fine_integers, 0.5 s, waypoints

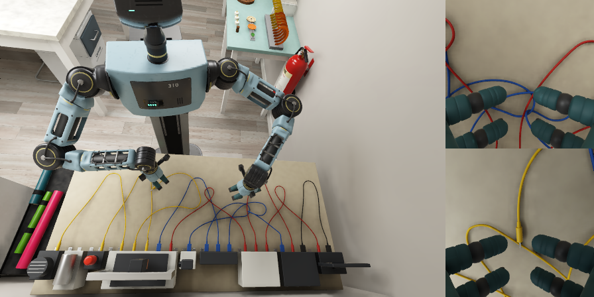R 316 -92 84, 1 0 -100, 82 57 0, 20, tips 19 -18 109, 19 18 109, -19 18 109, -19 -18 109. L 451 278 101, 0 0 -100, -13 99 0, 22, tips 19 19 109, 19 -19 109, -19 -19 109, -19 19 109. Base. Camera 643 25 984, -42 21 -88, 21 97 13
31581,-9208,8411,14471,27838,51,2026,1860,-1812,10869,1857,1834,10905,-1857,1801,10910,-1857,-1797,10909,45114,27797,10090,-2071,31332,28,2234,1857,1929,10900,1857,-1926,10933,-1857,-1916,10904,-1857,1883,10938,0,0,0

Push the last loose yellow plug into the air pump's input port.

31277,-9149,5377,14228,27967,40,2032,1859,-1869,10946,1857,1888,10909,-1857,1794,10918,-1857,-1791,10918,45082,27755,10116,-2067,31325,44,2209,1857,1853,10906,1857,-1876,10903,-1857,-1881,10934,-1857,1837,10933,3,13,-2
